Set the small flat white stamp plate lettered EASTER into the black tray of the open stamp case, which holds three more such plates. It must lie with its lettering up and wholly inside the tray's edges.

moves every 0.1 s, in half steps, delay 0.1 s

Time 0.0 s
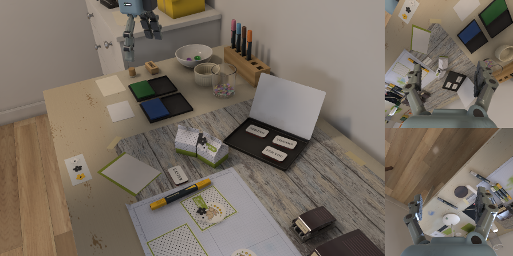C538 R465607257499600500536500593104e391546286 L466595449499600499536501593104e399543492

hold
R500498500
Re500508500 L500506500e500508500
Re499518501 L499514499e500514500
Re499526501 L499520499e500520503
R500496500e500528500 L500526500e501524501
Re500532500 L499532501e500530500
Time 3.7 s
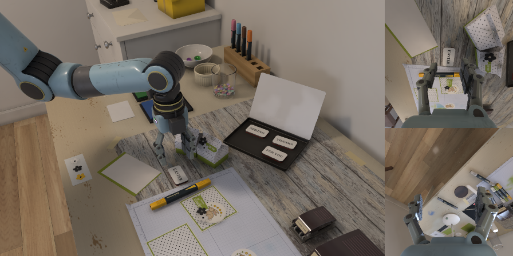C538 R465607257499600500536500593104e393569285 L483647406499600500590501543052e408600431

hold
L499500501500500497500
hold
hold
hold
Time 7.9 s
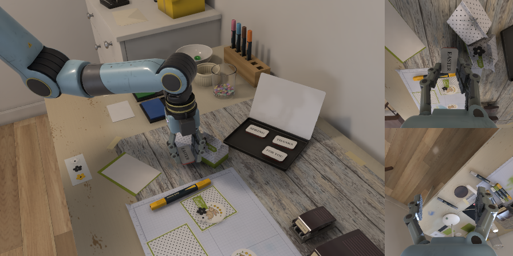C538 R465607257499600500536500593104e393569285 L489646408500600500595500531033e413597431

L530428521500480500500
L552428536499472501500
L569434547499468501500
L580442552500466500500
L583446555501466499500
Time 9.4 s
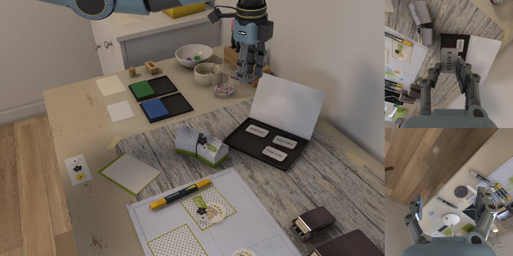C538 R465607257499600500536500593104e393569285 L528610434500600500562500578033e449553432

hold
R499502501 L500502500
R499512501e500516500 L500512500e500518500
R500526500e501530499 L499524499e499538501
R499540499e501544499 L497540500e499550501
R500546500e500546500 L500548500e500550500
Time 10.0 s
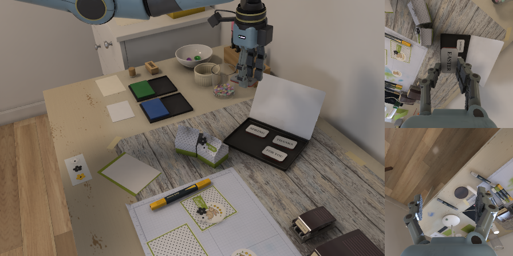C538 R465609257499600500536500593104e394573285 L528612434500600500563500578033e449557432

R497554500e499550501 L499554501e500550500
R499550501e500548500 L499548501e500550500
R500542500e501546499 L500540500e501548501
R499540501e503546500 L500538500e501550501
R499540499e501546499 L500540500e501550501
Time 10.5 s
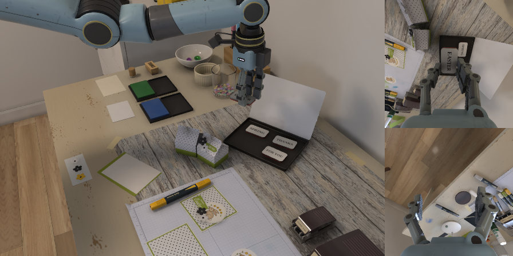C538 R465623257499600500536500593104e393585285 L528626434500600500563500578033e449570433

R499540499e501546499 L499540501e500550503
R500538500e503544500 L499538501e500550503
R499540501e503546500 L497540500e501550501
R499540501e503546500 L499540499e501550501
R499538501e503546500 L500538500e501550501
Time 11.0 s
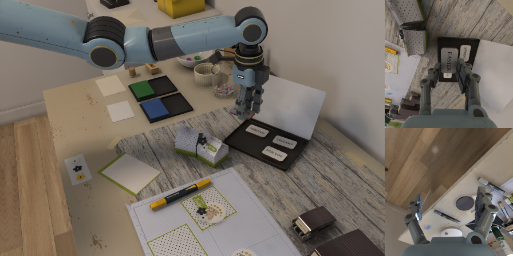C538 R465635257499600500536500593104e394598285 L528637434500600500563500578033e449584433

R500536500e504546499 L499536501e500550503
R499530499e504544499 L499530501e501550504
R499518499e506536497 L500518500e503542503
hold
hold
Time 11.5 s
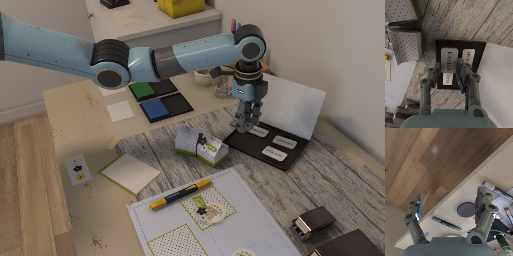C538 R465643257499600500536500593104e395610285 L528646434500600500563500578033e449597434

hold
hold
hold
L504524499
L510548496
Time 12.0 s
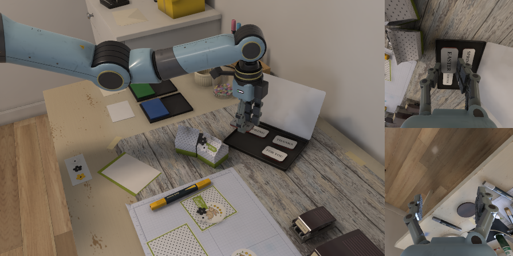C538 R465643257499600500536500593104e395610285 L529646434500600500563500578033e449597434

L510556496501502499500
L504548499
L500536500
L500526500
hold
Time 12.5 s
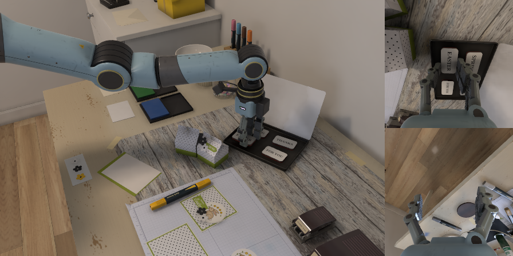C538 R465643257499600500536500593104e395610285 L530658433500600500563500577033e450596431

L500502500
hold
hold
L499502501500500500510
L499502501500500500507
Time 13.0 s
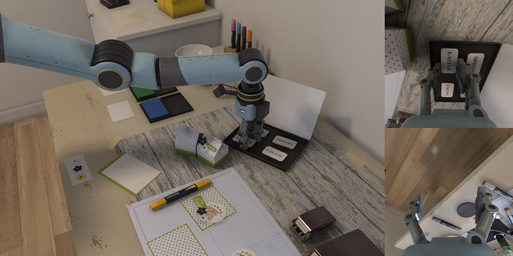C538 R465643257499600500536500593104e395610285 L530660433500600500563500577033e451595431

hold
hold
L500488500
L500466500
L497438500500500500539
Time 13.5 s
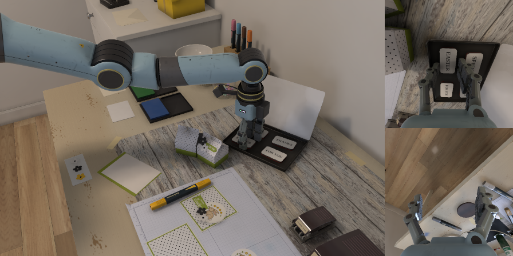C538 R465643257499600500536500593104e395610285 L530659433500600500563500577041e451595431

L497412500
L499406499
L499420499
L499448501
L499476501
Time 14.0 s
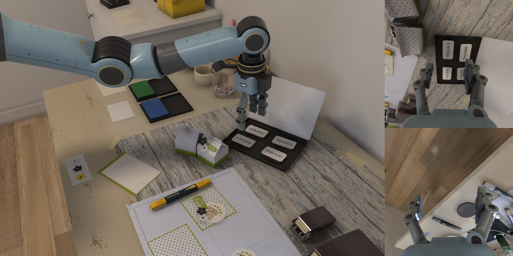C538 R465643257499600500536500593104e395610285 L530639433500600500563499577073e451594433

hold
hold
hold
hold
hold
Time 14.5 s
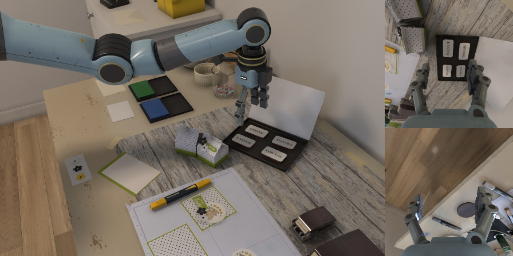C538 R465643257499600500536500593104e395610285 L530636433500600500563500577080e452593433

hold
hold
hold
hold
hold
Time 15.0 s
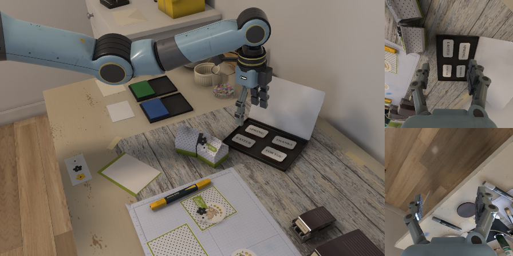C538 R465643257499600500536500593104e395610285 L530636433500600500563500577080e452593433

done
